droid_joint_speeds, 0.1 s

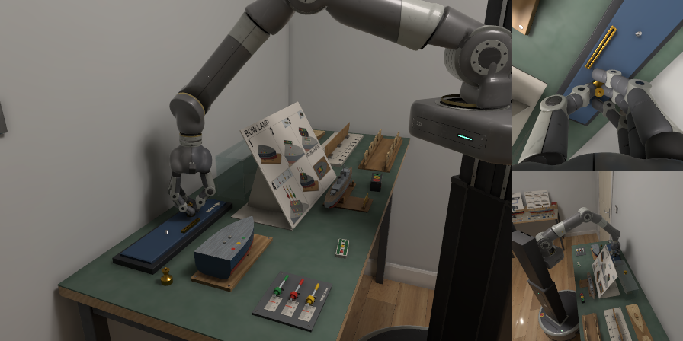R joints 32 63 -1 74 -8 46 -34, 636 -355 858, 7 -1 -100, 97 -23 7, 6, tips 0 -14 175, 30 -1 174, 0 16 179, -30 -1 174. Torso joints 867. Base. Camera 820 663 1334, -33 -88 -35, -93 36 -2

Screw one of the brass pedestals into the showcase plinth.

[-0.44, 0.02, -0.59, 0.05, 0.50, -0.04, 1.79, 1.00, 0.000, 0.000, 0.000, 0.000, 0.000, 0.000, 0.000, 0.000, 0.000, 0.000, 0.000, 0.000, 0.000, 0.000, 0.000, 0.00]
